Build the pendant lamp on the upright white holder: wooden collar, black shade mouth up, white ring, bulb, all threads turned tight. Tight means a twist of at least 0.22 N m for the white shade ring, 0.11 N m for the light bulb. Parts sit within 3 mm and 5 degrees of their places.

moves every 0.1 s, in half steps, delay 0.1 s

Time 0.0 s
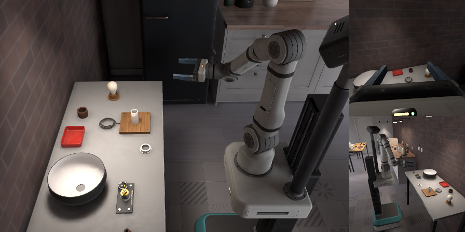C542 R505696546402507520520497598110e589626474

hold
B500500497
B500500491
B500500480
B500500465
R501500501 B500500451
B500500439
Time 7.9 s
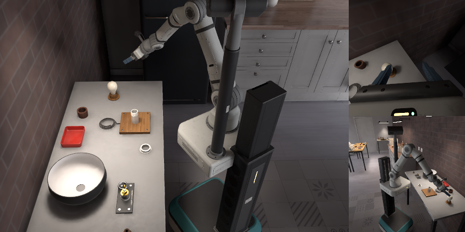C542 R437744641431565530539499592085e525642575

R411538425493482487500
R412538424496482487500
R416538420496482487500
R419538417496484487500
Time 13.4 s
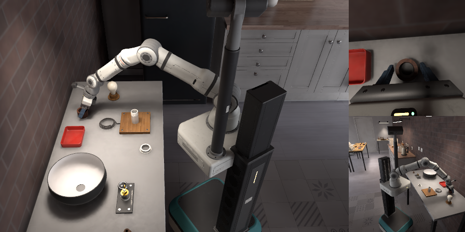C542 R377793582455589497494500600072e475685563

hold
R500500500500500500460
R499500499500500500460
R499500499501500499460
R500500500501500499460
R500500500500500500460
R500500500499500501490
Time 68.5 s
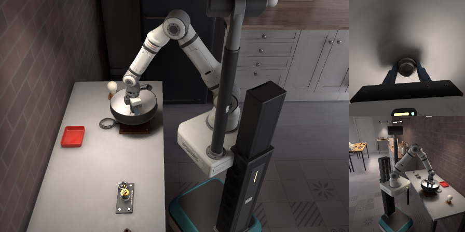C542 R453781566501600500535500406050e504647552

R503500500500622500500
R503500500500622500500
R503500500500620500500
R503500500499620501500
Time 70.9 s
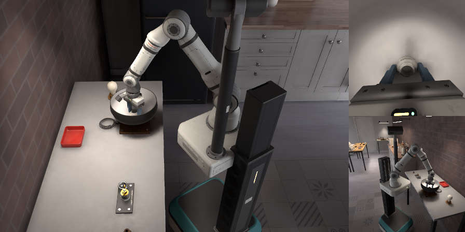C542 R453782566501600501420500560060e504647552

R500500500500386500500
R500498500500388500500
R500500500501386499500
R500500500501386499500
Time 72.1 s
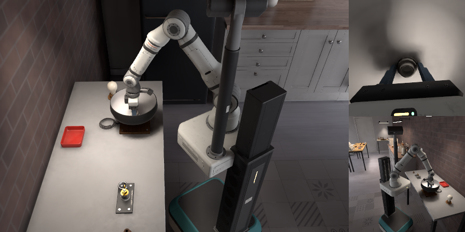C542 R453782566501600501516501401060e504647552

R500500500500386500500
R500500500500386500500
R500498500501386499500
R500498500501390499460
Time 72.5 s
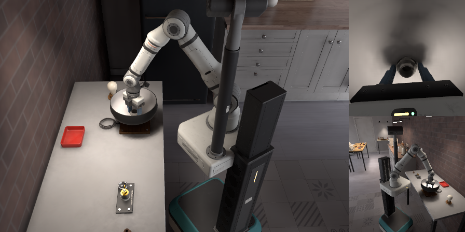C542 R453782566500600500582500442060e504647553

R500500500500410500460
R500500500500436500460
R503500500500466500460
R503500500500488500490
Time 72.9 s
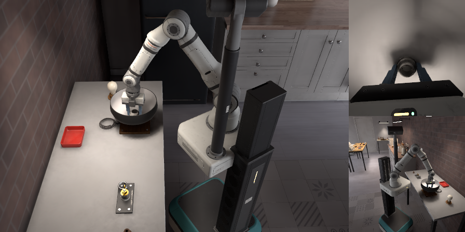C542 R453782566501600500600499492051e504647553

R503500500500498500490
R503500500500502500490
hold
hold
hold
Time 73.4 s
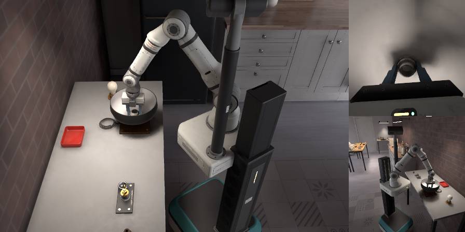C542 R453782566501600500600499498051e504647552

hold
R503500500500522500500
R503500500500548500500
R503500500500580500500
R503500500500602500500
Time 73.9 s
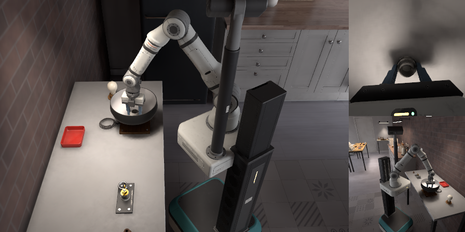C542 R453782566501600501597499477051e504647552

R503500500500616500500
R503500500499618501500
R503500500499618501500
R503500500500618500500
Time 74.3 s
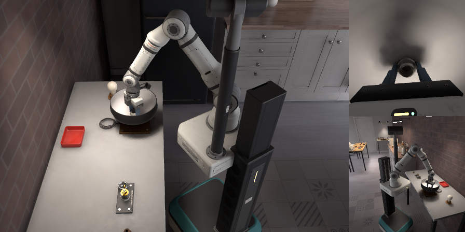C542 R453782566500600500554500416051e504647553

R503500500500618500500
R503500500500618500500
R503500500500616500500
R503500500500616500500
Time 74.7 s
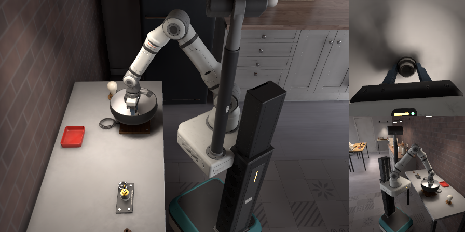C542 R453782566500600501476501403051e504647552

R503500500500616500500
R503500500499614501500
R503500500499594501500
R503500500499572501500
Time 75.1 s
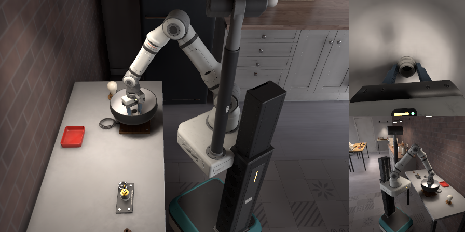C542 R453782566501600501420501440051e504647552

R503500500499548501500
R503500500499532501500
R503500500499522501500
R503500500499520501500
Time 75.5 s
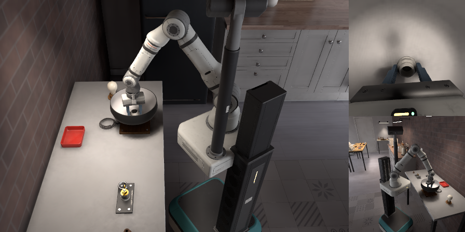C542 R453782566501600501403501476051e504647552

R503500500499520501500
R503500500499522501500
R503500500499522501500
R503500500499520501500
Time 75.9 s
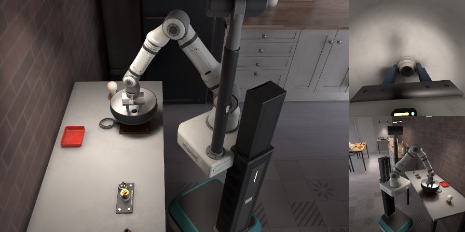C542 R453782566501600501401501490051e504647552

R503500500499520501500
R503500500499520501500
R503500500500522503500
R503500500501522501500
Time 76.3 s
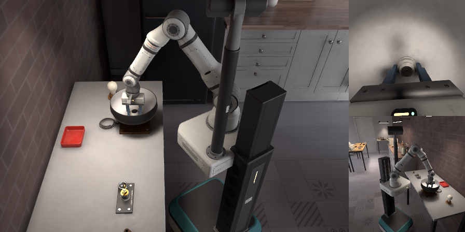C542 R453782566501600500400501503051e504647552

R503500500501522501500
R503500500499520501500
R503500500499520501500
R503500500500520500500
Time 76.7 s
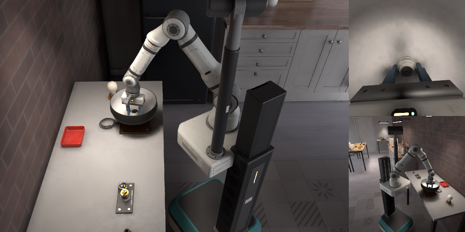C542 R453782566501600500401501517051e504647552

R503500500501520501500
R503500500501522501500
R503500500500522500500
R503500500500520500500
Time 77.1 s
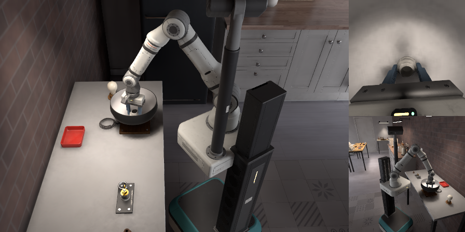C542 R453782566501600501405501531051e504647552

R503500500500520500500
R503500500500522500500
R503500500500522500500
R503500500500520500500
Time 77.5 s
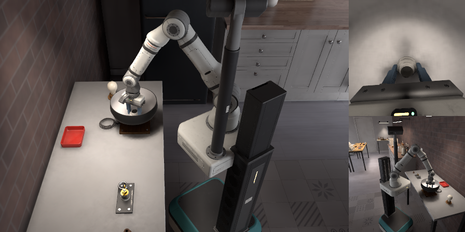C542 R453782566501600501409501542051e504647552

R503500500500520500500
R503500500500520500500
R503500500500520500500
R503500500501522501500
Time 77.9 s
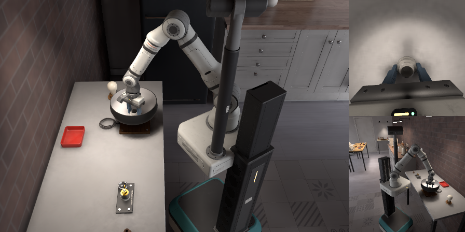C542 R453782566501600500417501555051e504647552

R503500500501522501500
R500500500500496500500
hold
hold
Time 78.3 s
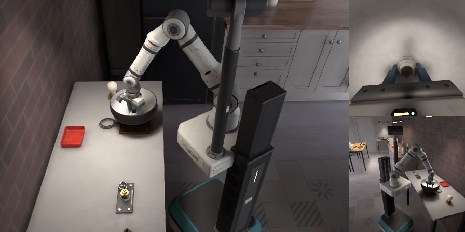C542 R453782566500600501419500559050e504647552

hold
hold
R500500500499506499500
R500500500499512499500
R500500500499512499500
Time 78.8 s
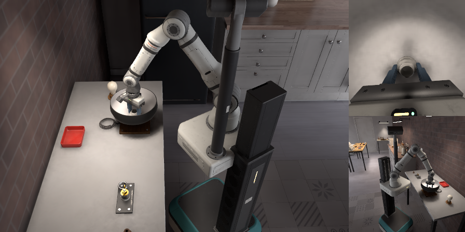C542 R453782566500600501420500560050e504647552

hold
hold
R500500500500506500500
R500500500500510500500
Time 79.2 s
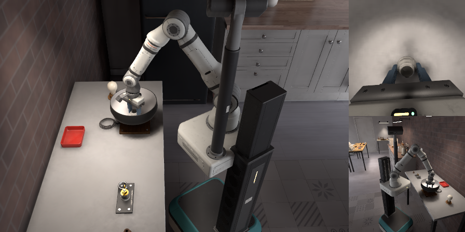C542 R453782566501600500422500563050e504647553

hold
hold
hold
R500500500500506500500
R500500500500510500500
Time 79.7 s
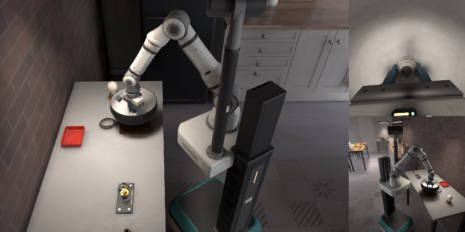C542 R453782566501600500425500566050e504647553

hold
hold
R500498500500504500500
hold
hold
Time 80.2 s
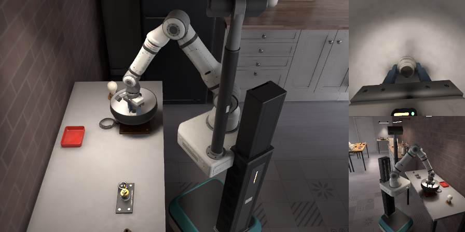C542 R453782566501600500427500568050e504647553

R500500500500502500518
hold
hold
hold
hold
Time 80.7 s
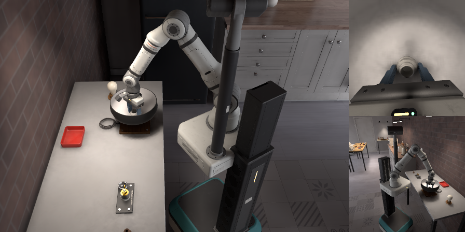C542 R453782566501600500427500569059e504647553

hold
R500490500
R500472500
R499450499499496501500
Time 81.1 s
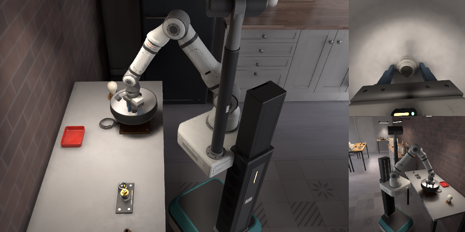C542 R453781566501600500428500569068e504647552

R499432501499486501500
R493416507500472503517
R488408517503458506500
R478412529507444510500
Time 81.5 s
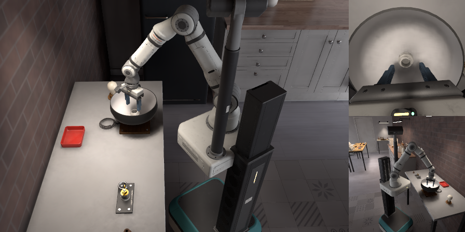C542 R452767567499600500419499559068e512641551

R468422545511434514500
R457436559515430519500
R450450569521430522500
R447466577524430522500
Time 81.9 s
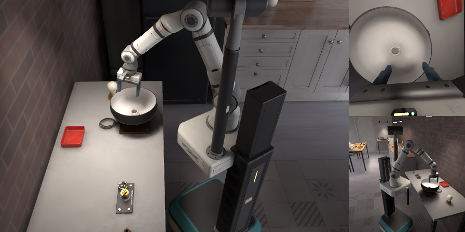C542 R445752577487599505402487517085e521636551

R442478581528428517500
R442490584527428510500
R444500585524428499500
R448510584520430489500
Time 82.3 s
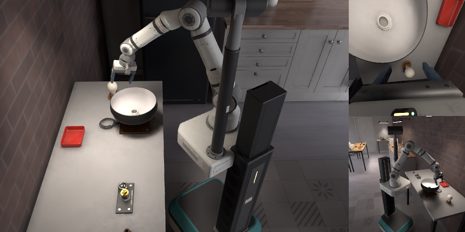C542 R433748593473596511409478465085e520638555

R449520580514428480500
R454528576507428473500
R457534573503430469500
R462542567499430470500
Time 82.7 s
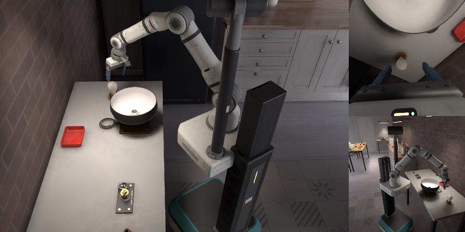C542 R425751607481598508431492428085e508648566

R465550562496432473500
R470554552497436480500
R475554541499442487500
R484546527499454493500
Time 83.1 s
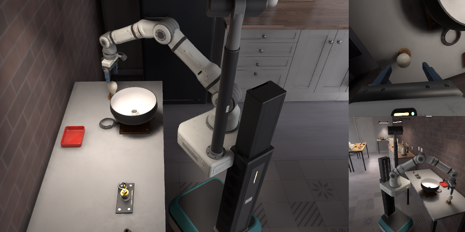C542 R417762621499600500475500403085e493666577

R491536517500466497500
R496524507500480500500
R499510501
hold
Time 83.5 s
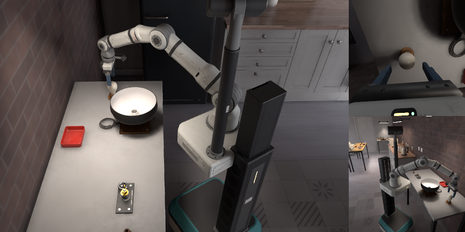C542 R415769624501600499496500400085e489675581

hold
R500500500
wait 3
R501500499
R501504499
R501508499
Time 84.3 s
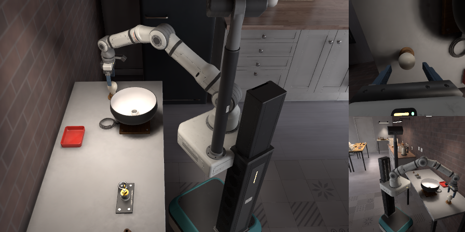C542 R415769624501600500496500400085e489675581

R500510500
R501510501
R503510500
R503510500501500499488
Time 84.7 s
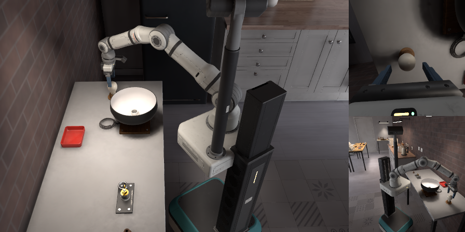C542 R415771624501600500496500400085e488676581

R501512499
R499512499
R500512500
R500510500
